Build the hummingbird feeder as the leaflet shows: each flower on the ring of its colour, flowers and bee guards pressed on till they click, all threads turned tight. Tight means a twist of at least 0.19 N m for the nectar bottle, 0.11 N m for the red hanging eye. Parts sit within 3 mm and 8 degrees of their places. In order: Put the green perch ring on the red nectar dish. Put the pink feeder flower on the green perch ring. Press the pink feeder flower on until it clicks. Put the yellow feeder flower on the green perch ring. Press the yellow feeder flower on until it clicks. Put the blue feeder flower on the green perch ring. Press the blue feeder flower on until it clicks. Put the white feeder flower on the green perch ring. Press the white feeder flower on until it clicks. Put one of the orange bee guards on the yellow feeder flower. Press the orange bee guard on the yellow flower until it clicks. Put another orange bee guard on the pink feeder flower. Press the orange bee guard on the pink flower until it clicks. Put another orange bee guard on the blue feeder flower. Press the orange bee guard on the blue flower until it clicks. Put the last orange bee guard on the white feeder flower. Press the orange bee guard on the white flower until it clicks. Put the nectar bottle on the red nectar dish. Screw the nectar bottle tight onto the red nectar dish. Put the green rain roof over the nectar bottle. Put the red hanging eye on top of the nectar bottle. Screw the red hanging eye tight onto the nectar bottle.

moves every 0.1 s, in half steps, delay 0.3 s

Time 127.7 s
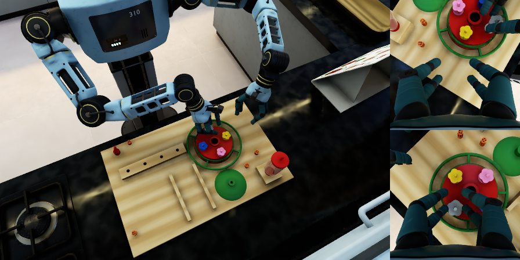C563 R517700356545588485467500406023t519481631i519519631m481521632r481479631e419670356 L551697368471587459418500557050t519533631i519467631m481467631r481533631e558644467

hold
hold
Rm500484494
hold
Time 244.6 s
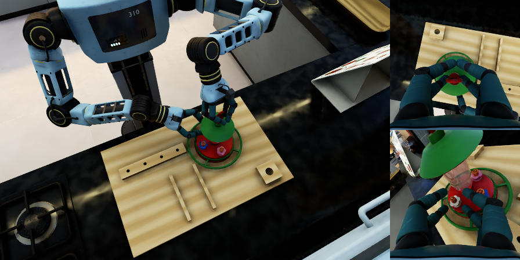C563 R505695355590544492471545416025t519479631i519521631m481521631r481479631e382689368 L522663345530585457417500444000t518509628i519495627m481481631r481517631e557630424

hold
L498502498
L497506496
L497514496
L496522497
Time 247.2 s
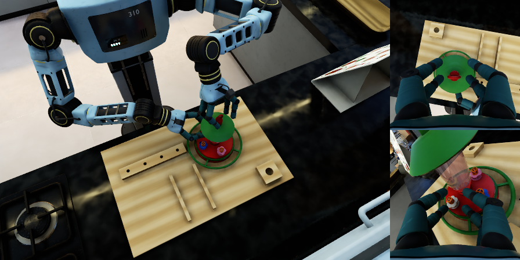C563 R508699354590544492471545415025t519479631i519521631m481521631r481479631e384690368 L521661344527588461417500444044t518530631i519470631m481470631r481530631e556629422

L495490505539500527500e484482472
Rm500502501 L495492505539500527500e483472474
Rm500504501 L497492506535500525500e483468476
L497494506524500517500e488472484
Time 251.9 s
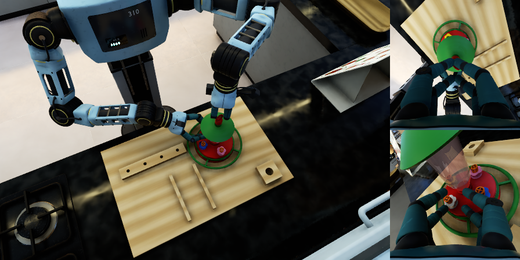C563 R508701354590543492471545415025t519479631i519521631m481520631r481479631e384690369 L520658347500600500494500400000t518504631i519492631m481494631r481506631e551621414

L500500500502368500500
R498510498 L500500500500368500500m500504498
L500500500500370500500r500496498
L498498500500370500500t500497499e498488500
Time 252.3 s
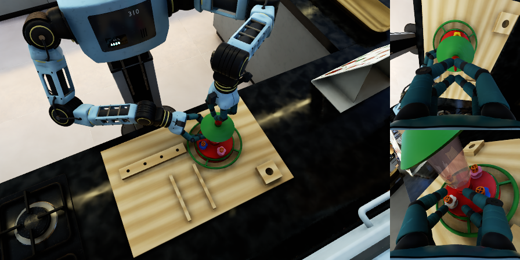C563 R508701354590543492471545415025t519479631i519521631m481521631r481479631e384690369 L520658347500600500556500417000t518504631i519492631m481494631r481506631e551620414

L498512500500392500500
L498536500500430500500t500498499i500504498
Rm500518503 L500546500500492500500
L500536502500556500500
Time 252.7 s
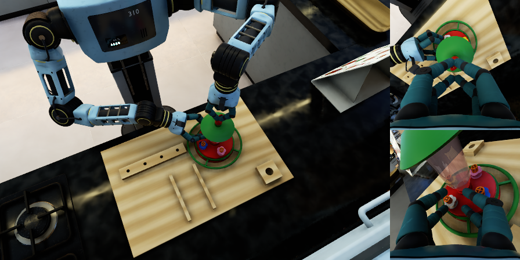C563 R508701354590543492471545415025t519479631i519521631m481520631r481479631e384690369 L520658347500600500599500486000t518505631i519492631m481493631r481506631e551620415

L498516500500602500500
L498504500500626500500
L498500500500634500500r500496498
Rm500519503 L498500502500636500500t500489494i500517491m500516491r500483490
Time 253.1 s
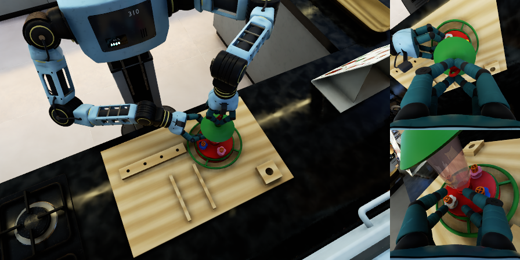C563 R508701354590543492471545415025t519479631i519521631m481520631r481479631e384690369 L520664347500600500599500488000t518505631i519492631m481494631r481506631e552621415

L498500502500636500500t500481488i500529481m500528481r500471480
L500500502500636500500t500477485i500534476m500533475r500466475
Rm500519502 L500500500500636500500
L500500500500636500500m500532476e500500500
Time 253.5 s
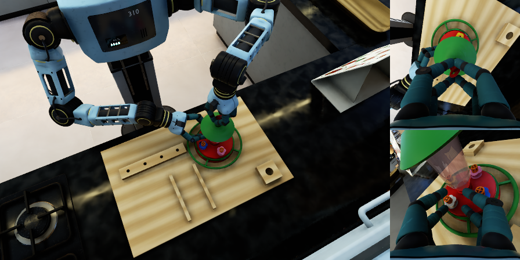C563 R508701354590543492471545415025t519479631i519521631m481520631r481479631e384690369 L520664347500600500564500423000t518504630i519493630m481495630r481505630e552623415

L500500500500636500500t500478486m500533476
L498500500500636500500
L498500500500636500500
Rm500519502 L498500500500636500500
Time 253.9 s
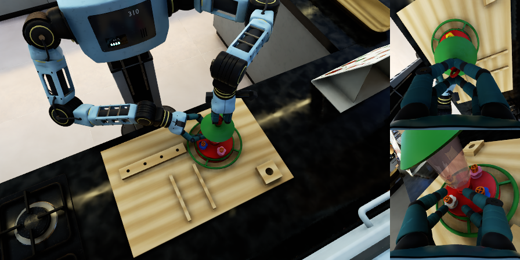C563 R508701354590543492471545415025t519479631i519521631m481520631r481479631e384690369 L520664347500600500492500400000t518503629i519494630m481495630r481505630e552623415

L498500500500638500500
Rm500520503 L498500500500638500500
L498500502500636500500
L498500502500636500500
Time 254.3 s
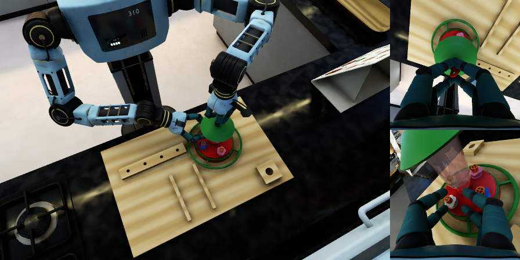C563 R508701354590543492471545415025t519479631i519521631m481521631r481479631e384690369 L520664347500600500431500428000t518503629i519494630m481495630r481505630e552624414

L498500500500636502500
L500500500500636502500e500500500
L500500500500636500500
L500500500500636500500
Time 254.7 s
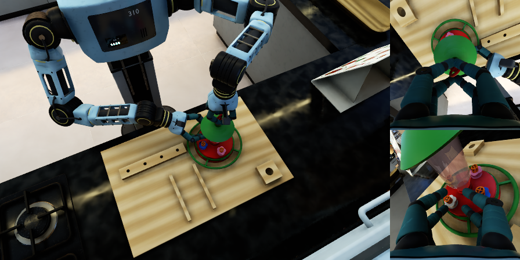C563 R508701354590543492471545415025t519479631i519521631m481521631r481479631e384690369 L520664347500600500400500497000t518503629i519494630m481495630r481505630e552625414

Rm500520502 L498500500500636500500
L498500500500636500500
L500500502500636500500
L500502502500638500500
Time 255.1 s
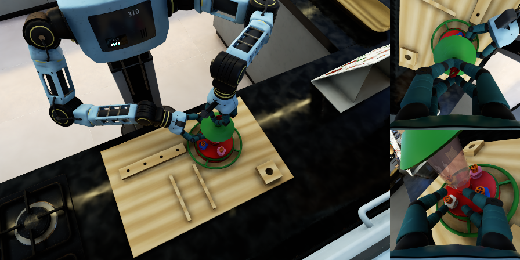C563 R508701354590543492471545415025t519479631i519521631m481521631r481479631e384690369 L520664347500600500434500575000t518503629i519494630m481495630r481505630e552625414

Rm500520502 L500502500500614500500
L498500500500572500500
Rm500521502 L498500500
hold
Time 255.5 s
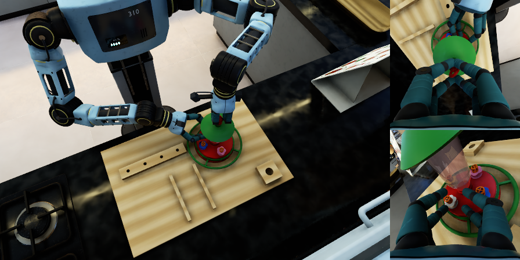C563 R508701354590543492471545415025t519479631i519521631m481521631r481479631e384690369 L520664347500600500505500600000t518503629i519494630m481495630r481505630e552626415

Lt500482490i500527483m500527483r500473483
Lt500488494i500519490m500518490r500481490
Lt500490496i500516492m500516492r500484492
hold
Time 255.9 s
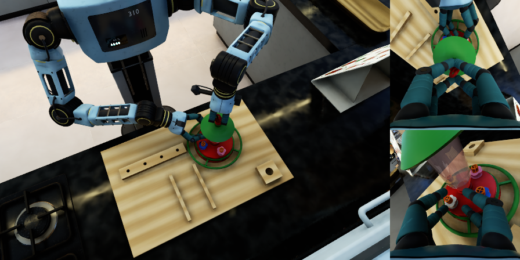C563 R508701354590543492471545415025t519479631i519521631m481521631r481479631e384690369 L520664347500600500527500596000t518503629i519494630m481495630r481505630e552626414

Li500517492r500483491
L498502500
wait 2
L498482498502484500500t500488494i500519490m500518490r500481490
L498466498502464500500t500486492i500523487m500522487r500478487
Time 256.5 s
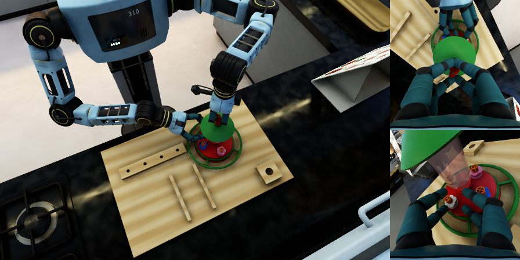C563 R508701354590543492471545415025t519479631i519521631m481521631r481479631e384690369 L520664347500600500527500596000t518503630i519493631m481495630r481506631e552626414

L498464498500428500500t500487493i500521489m500520489r500479489e496476497
L500478500500396500500t500486492i500522487m500522487r500478487
L500492502500374500500t500484491i500526485m500525485r500475485
L500498500500366500500t500481489i500529482m500528482r500472481
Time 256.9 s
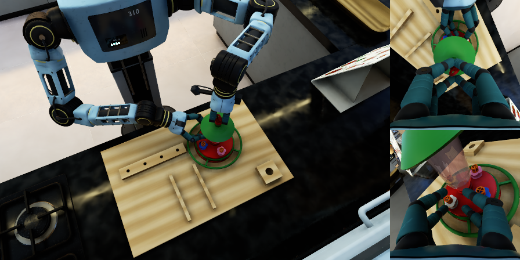C563 R508701354590543492471545415025t519479631i519521631m481521631r481479631e384690369 L520662347500600500520500598000t518503630i519493631m481495630r481505630e551625414

Rm500520503 L500500500500364500500t500479487i500531478m500531478r500469478
L498500500500362500500t500477485i500534475m500533475r500466475
L498500500500362500500t500480487i500530479m500529479r500470478
L498500500500362498500t500486492i500522486m500521486r500478486
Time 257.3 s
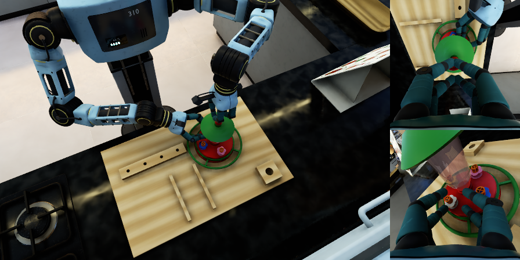C563 R508701354590543492471545415025t519479631i519521631m481521631r481479631e384690369 L520660347500600500457500590000t518503630i519493631m481495630r481505631e551623414

L500500500500362498500t500493496i500513493m500512493r500487493
L500500500500362500500t500500499i500503498m500502498r500497498
L500500500500362500500t500501500i500501499m500501499r500499499e500488502
L498500500500362500500t500500499r500499498
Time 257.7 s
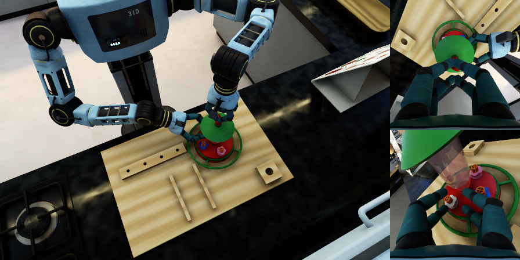C563 R508701354590543492471545415025t519479631i519521631m481521631r481479631e384690369 L520660347500600500406500534000t518503630i519493631m481495630r481505630e551623414

L498500500500362500500
Rm500521502 L498498500500362500500
L500500500500362500500
L500502500500370498500r500497499
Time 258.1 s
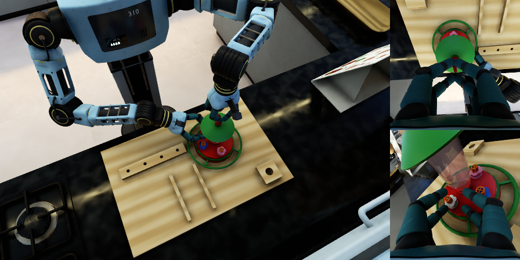C563 R508701354590543492471545415025t519479631i519521631m481521631r481479631e384690369 L520660347500600500410500457000t518505630i519492631m481493630r481507630e551621414

L500520500500406498500
L498534500500456500500i500503499
L498534500500526500500
L498520500500584500500
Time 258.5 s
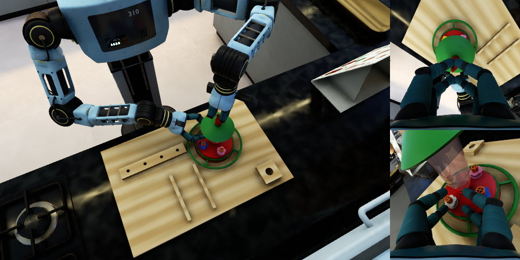C563 R508701354590543492471545415025t519479631i519521631m481521631r481479631e384690369 L520660347500600500466500406000t518505630i519492630m481493630r481507630e551621415

L498508500500624500500
L498502500500640500500t500494498i500509496m500509496r500491496
L498502500500644500500t500485493i500522487m500522487r500477487
L500502500500644500500t500478486i500533476m500532476r500467476
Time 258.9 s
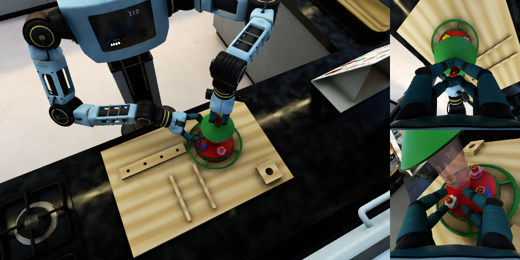C563 R508701354590543492471545415025t519479631i519521631m481521631r481479631e384690369 L520664347500600500468500405000t518505630i519492630m481493630r481507630e552623415

L500502502500644500500t500478486i500533476m500532476e500498500
L500500502500644500500r500468477
L500500500500646500500m500532477
L500500500500646500500
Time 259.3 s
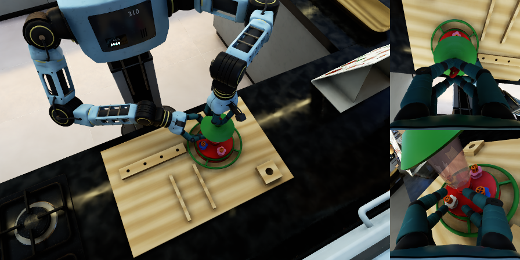C563 R508701354590543492471545415025t519479631i519521631m481521631r481479631e384690369 L520664347500600500415500448000t518503629i519493630m481495630r481505629e552624415

L500500500500646500500t500478487i500534476m500533476
L498500500500644500500r500467476
L498500500500644500500
L498502500500644500500
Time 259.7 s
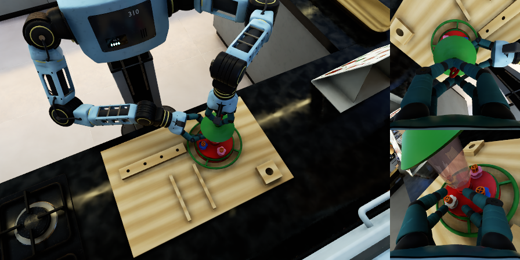C563 R508701354590543492471545415025t519479631i519521631m481521631r481479631e384690369 L520665347500600500407500537000t519502629i519493630m481495630r481504629e552624415

L500502500502644500500
L498502500502638500500
L498500500500600500500
hold
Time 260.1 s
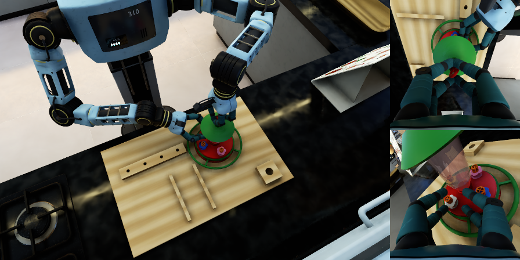C563 R508701354590543492471545415025t519479631i519521631m481521631r481479631e384690369 L520665347500600499464500593000t519502629i519493630m481495630r481504630e552625415

L498500500500520500500
hold
hold
hold
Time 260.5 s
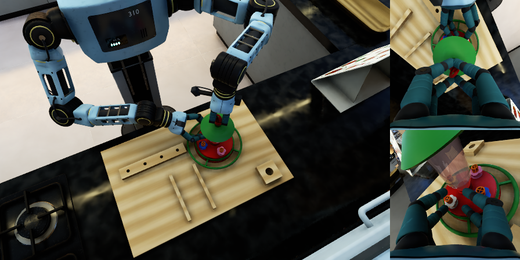C563 R508701354590543492471545415025t519479631i519521631m481521631r481479631e384690369 L520665347500600500523500597000t519502629i519493630m481495630r481504630e552626414

Rm500520501 L498482500500484500500
L498466500500464500500e496476497
L498464500500428500500t500481488i500532479m500531479r500470479
L498478500500396500500t500480488i500533478m500532478r500469478
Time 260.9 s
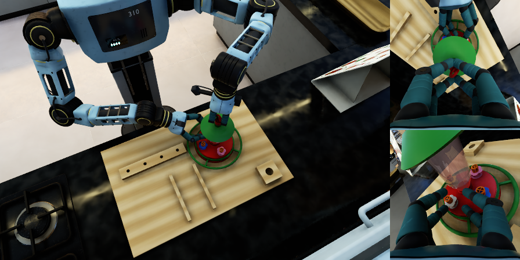C563 R508701354590543492471545415025t519479631i519521631m481521631r481479631e384690369 L520665347500600500527500596000t519502629i519493630m481495630r481504630e552626414

L500492500500374500500t500479487i500534476m500533476r500468476
Rm500520503 L500498500500364500500
L500500500500362500500m500533476
L498500500500362500500
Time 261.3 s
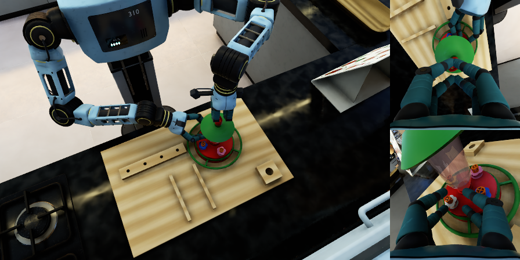C563 R509701354590543492471545415025t519479631i519521631m481522630r481479631e384690369 L520660347500600500486500599000t519502629i519493630m481495630r481504630e551622414

L498500500500362500500t500481488i500531479m500530479r500471479
L498500500500362500500t500487493i500523487m500522487r500479487
Rm500519503 L498500500500362500500t500494496i500513493m500513493r500488493
L500500500500362500500t500501499i500503498m500502498r500498498e500488502
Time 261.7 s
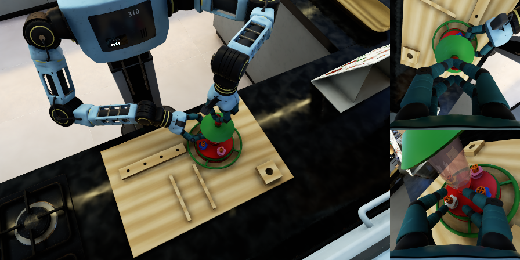C563 R508701354590543492471545415025t519479631i519521631m481522631r481479631e384690369 L520660347500600500420500560000t519502629i519493630m481495630r481504630e551622414

L500500500500362500500t500501500i500502499m500501499r500499499
L500498500500362498500r500499499
L498500500500362500500i500502499
L498500500500362500500
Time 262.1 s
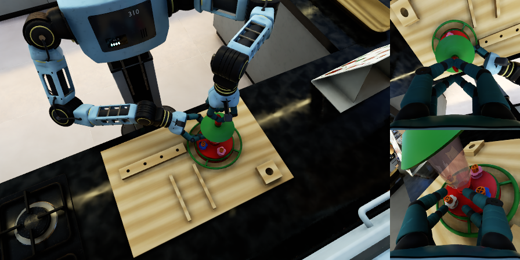C563 R508701354590543492471545415025t519479631i519521631m481521631r481479631e384690369 L520660347500600500401500486000t519505629i519492630m481494630r481506630e551621414

L498500500500362500500
L498502500500370500500
L498518502500406500500
L498534500500456500500r500497499
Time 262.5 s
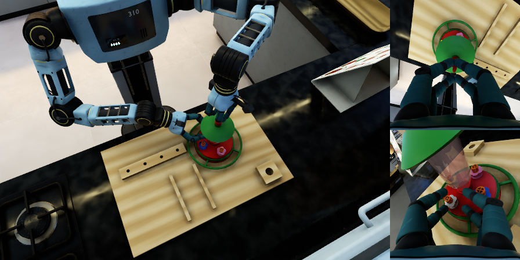C563 R508701354590543492471545415025t519479631i519521631m481521631r481479631e384690369 L520660347500600500440500420000t519505630i519492630m481493630r481507630e551620415

L500534500502526500500i500503499
L500522500500586500500
L500508500500624500500m500503499
L498502500500638500500t500495498i500510496m500509496r500491496
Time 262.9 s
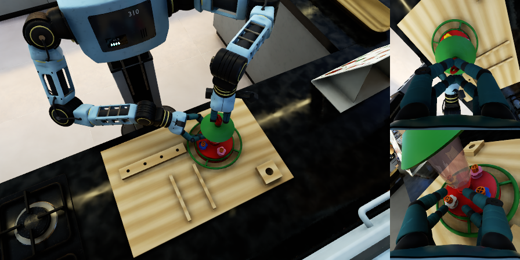C563 R508701354590543492471545415025t519479631i519521631m481521631r481479631e384690369 L520663347500600500484500401000t519505630i519491630m481493630r481507630e552621415

L498502500500642500500t500486492i500523487m500522487r500478487e500500500
L498502500500644500500t500478486i500533476m500533476r500467476
L498502502500646500500t500478486i500533476
Rm500519503 L498500502500644500500
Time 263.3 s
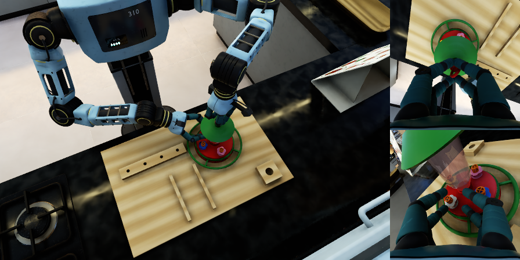C563 R508701354590543492471545415025t519479631i519521631m481521631r481479631e384690369 L520665347500600500427500432000t519504630i519492630m481494630r481506630e552623415

L500500502500644500500
L500500500500644500500m500533476
L500500500500644500500i500533476
L500500500500644500500t499478487i500534476r500468476
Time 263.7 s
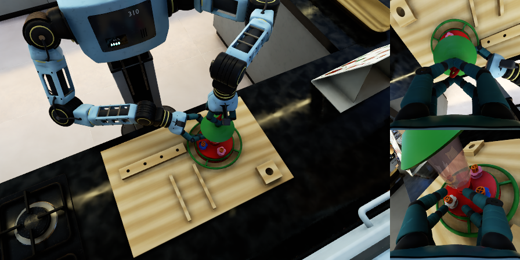C563 R508701354590543492471545415025t519479631i519521631m481521631r481479631e384690369 L520665347500600500400500507000t519503629i519493630m481495630r481504629e552623415

L500500500500644500500
Rm500519502 L498500500500644500500e500500500
L498502500500644500500r500468477
L498502500500638500500
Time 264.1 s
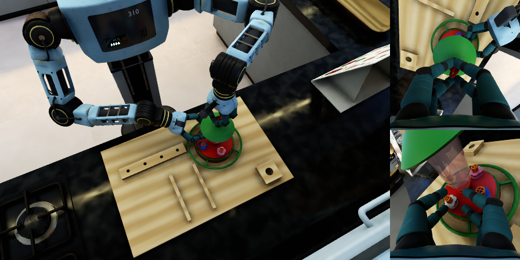C563 R508701354590543492471545415025t519479631i519521631m481521631r481479631e384690369 L520665347500600500437500578000t519502629i519493630m481495630r481504629e552624415

L500502500502600500500
hold
L498500500
L498500500500506500500
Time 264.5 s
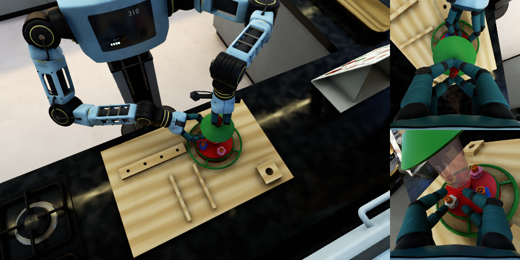C563 R508701354590543492471545415025t519479631i519521631m481521631r481479631e384690369 L520665347500600499512501599000t518502629i519493630m481495630r481504630e552624415

hold
Lr500467476
Lt500483491i500528483m500527484r500474484
L498490502500490500500t500489495i500520490m500519491r500482491
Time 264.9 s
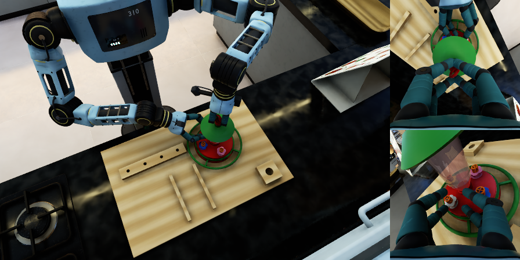C563 R508701354590543492471545415025t519479631i519521631m481521631r481479631e384690369 L520665347500600500527500596000t518502629i519493630m481495630r481504630e552624414

L498472502500474500500t500491496i500517492m500516492r500484492
L498464500500446500500i500518491
Rm500520502 L498472500500412500500t500489494i500520490m500519490r500481490
L500486500500384500500t500486493i500523487m500522487r500478487
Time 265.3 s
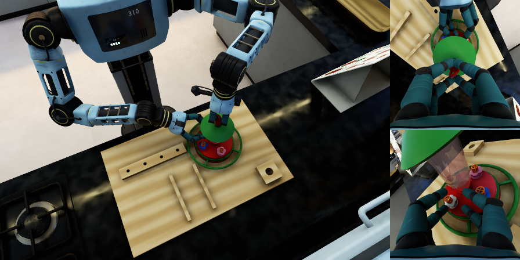C563 R508701354590543492471545415025t519479631i519521631m481521631r481479631e384690369 L520664347500600500525500597000t518502630i519492631m481495631r481505630e552624414

Rm500520501 L500496500500370500500t500484491i500527484m500525484r500475484e500490502
L500498500500364500500t500482489i500529481m500528481r500472481
L500500500500362500500t500480487i500532478m500531478r500469478
L500500500500362500500t500478486i500535475m500533475r500467475
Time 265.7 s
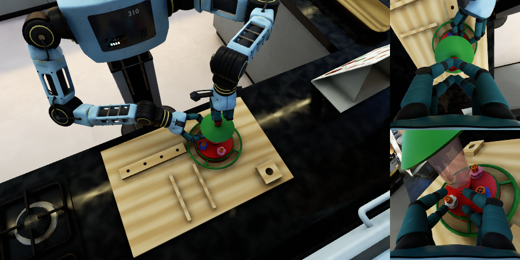C563 R508701354590543492471545415025t519479631i519521631m481521631r481479631e384690369 L520660347500600500485500599000t518503630i519492631m481495631r481505631e551622414

L500500500500362500500t500484490i500528482m500527482r500474482
L498500500500362500500t500491494i500519489m500518489r500483489
Rm500519503 L498500500500362500500t500497498i500509495m500508495r500492495
L498500500500362498500t500501500i500503498m500502498r500499498e500492502
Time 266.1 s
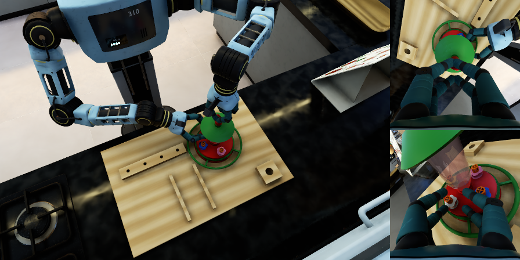C563 R508701354590543492471545415025t519479631i519521631m481522630r481479631e384690369 L520660347500600500414500552000t518502630i519492631m481495630r481504630e551621414

L498500500500362498500t500501500i500502499m500501499r500499499
L498500500500362498500
L498498500500362500500m500502499
L498498500500362500500
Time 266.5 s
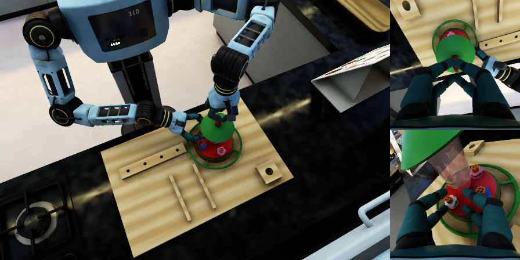C563 R508701354590543492471545415025t519479631i519521631m481522631r481479631e384690369 L520660347500600500401500485000t518504630i519492631m481494630r481506630e551621415

Rm500518503 L500500500500362500500
L500510500500386500500r500497499e500492502
L498530500500428500500m500503499e502502502
L498536500500490500500
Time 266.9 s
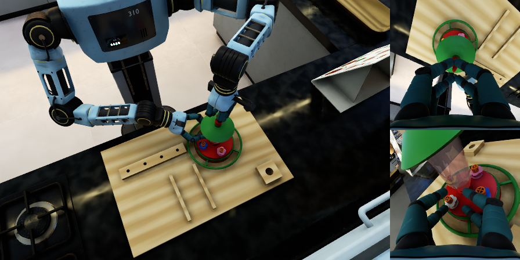C563 R508701354590543492471545415025t519479631i519521631m481521631r481479631e384690369 L520660347500600500449500414000t518505630i519492631m481493630r481507630e551620415

L498528500500558500500t500498500
L500514500500608500500
L498504500500634500500
L498502502500642500500t500490495i500517492m500516492r500484492
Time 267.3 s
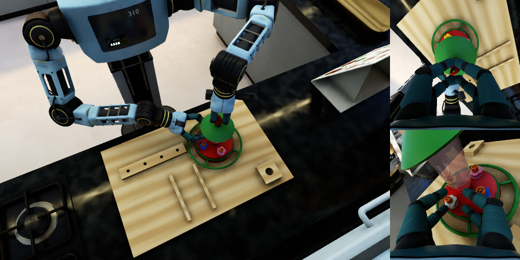C563 R508701354590543492471545415025t519479631i519521631m481521631r481479631e384690369 L520664347500600500482500402000t518505630i519492631m481493630r481507630e552620415

L498502500500644500500t500482489i500529482m500528482r500472482
L498500502500644500500t500478485i500534475m500533475r500467475
L500500502500644500500t500479486m500532476r500468476
L500500502500644500500m500532476e500500500
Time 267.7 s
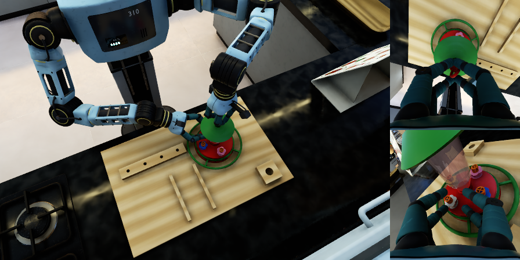C563 R508701354590543492471545415025t519479631i519521631m481521631r481479631e384690369 L520665347500600500421500439000t519503630i519492631m481494630r481505630e552621415

L500500500500644500500
L500500500500644500500t499479487m500533476
L500500500500644500500i500534475r500467476
L498500502500644500500
